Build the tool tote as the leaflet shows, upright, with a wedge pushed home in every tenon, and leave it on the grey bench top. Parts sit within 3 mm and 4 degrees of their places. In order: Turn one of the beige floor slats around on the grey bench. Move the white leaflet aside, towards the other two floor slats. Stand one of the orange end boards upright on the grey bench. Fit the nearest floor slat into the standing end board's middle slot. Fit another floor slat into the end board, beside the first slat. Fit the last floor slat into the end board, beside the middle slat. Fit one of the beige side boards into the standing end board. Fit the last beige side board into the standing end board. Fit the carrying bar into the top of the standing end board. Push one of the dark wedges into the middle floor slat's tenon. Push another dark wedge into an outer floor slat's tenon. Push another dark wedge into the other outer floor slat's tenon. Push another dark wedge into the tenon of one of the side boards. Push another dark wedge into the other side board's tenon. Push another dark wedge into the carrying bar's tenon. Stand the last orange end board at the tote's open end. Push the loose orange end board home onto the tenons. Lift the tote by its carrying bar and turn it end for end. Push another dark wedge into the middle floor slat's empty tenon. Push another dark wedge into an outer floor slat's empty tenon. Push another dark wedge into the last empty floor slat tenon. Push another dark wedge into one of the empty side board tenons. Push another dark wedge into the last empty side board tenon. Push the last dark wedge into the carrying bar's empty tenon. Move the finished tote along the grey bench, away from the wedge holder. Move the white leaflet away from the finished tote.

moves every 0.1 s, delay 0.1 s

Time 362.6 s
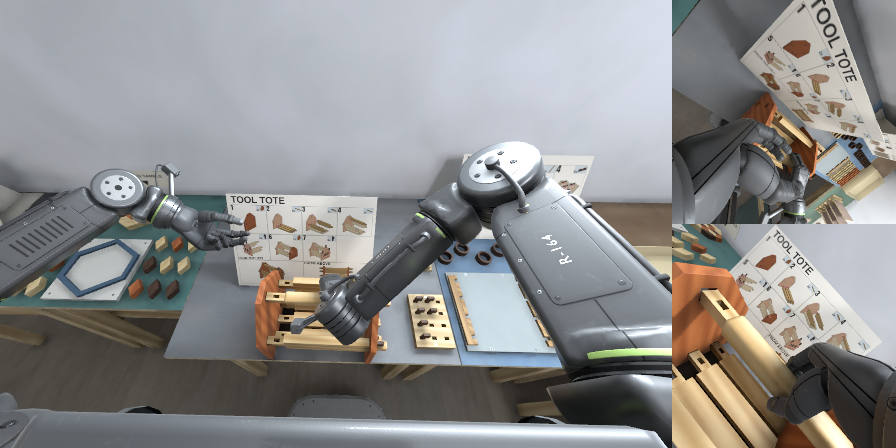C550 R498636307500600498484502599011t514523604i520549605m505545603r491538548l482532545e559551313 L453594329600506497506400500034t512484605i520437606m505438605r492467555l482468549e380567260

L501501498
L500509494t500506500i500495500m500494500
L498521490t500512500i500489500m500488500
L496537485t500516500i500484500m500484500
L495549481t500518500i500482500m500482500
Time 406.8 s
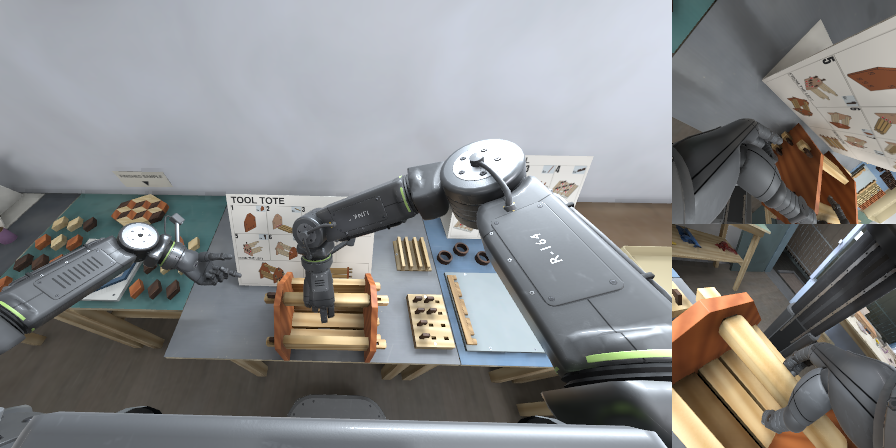C550 R496636307496599509513510401046t513509604i520568606m505569605r491533555l482533550e552551314 L438629326599510496510401500061t513511603i514412604m505462569r492467555l482468549e382576257

hold
L500496499t500491501i499504501
L499488496t500485501i499510501
L500476492t500485501i500511501
L505463485t500487500i500512500
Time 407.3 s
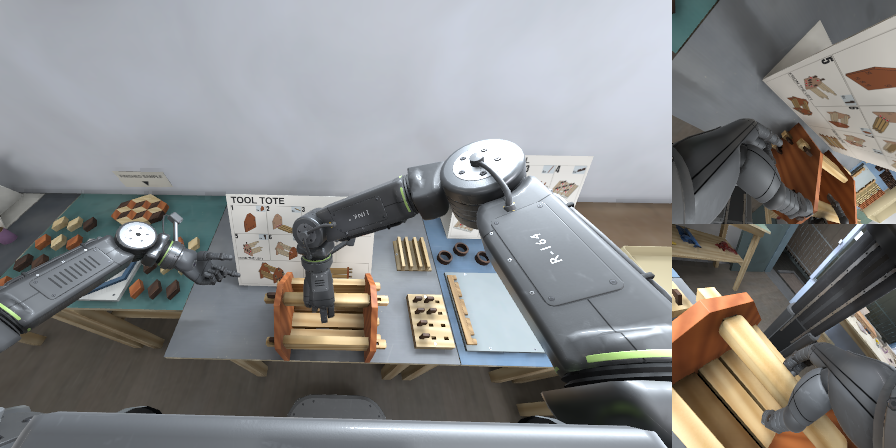C550 R496636307496599509513510401046t513509604i520568606m505569605r492534555l482533550e552550313 L438626325599510497510401500043t513498604i512420605m505463563r492467555l482468549e381574256

L509458474t500487500i500513500
Rr499500504 L510465459t500486500i500513500
L510484449t500487500i500513500
L509513450501501500500t500491500i500512500
L509532460503502503500t500501500i500504500
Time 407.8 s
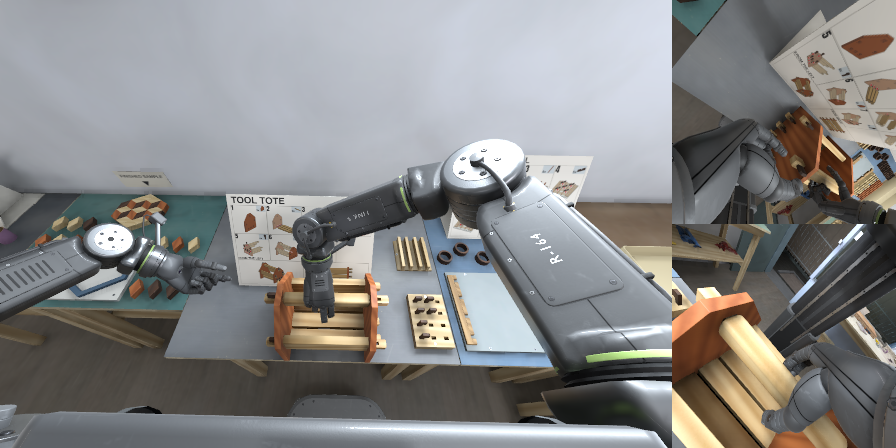C550 R496636307496599509513510401046t513509604i520568606m505569605r492533555l482533550e552551314 L441616313599511497511401499018t513481605i513437605m505464563r492467555l482468549e375560249

L507536473508505508500t501495499i501508499m500500499r500500499l500499500
L506531483513507512500t500498500i500503500r500500501
L506526489516508514500t500496500i500504500l500500501
L505524491518508514500t500498500i500502500r500500501
L505523493519507514500t500490497i501511497m500500499r500500498l501500499
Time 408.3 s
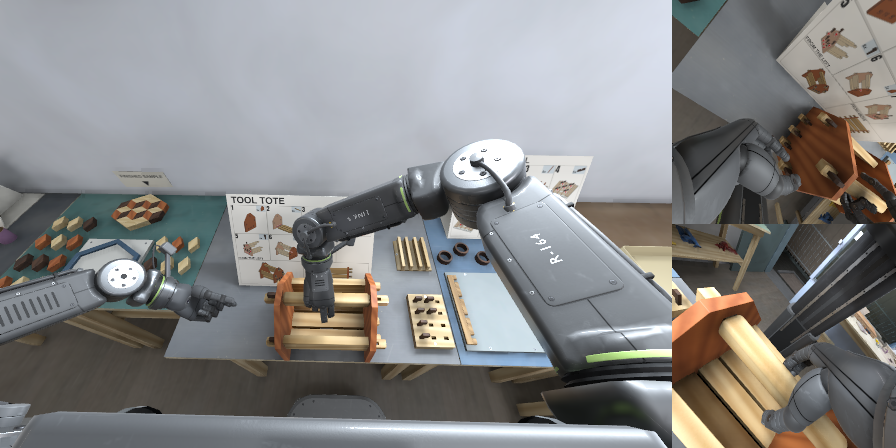C550 R496636307496599509513510401046t513509604i520568606m505569605r491533555l482533550e552551314 L443629303597524492522404484010t513477604i513445605m505464562r492467556l482467550e374557246

L505523493521507513500t500499500i500501500m500500501r500500499l501500500
L505523493521507512500t500494498i500506498m500500499r500500499l500500499
Rr500501504 L505523493522508510500t499504501i499496501m500500501r500500501l500500501
L505523492523508508500i499497501
L505523492523508507500
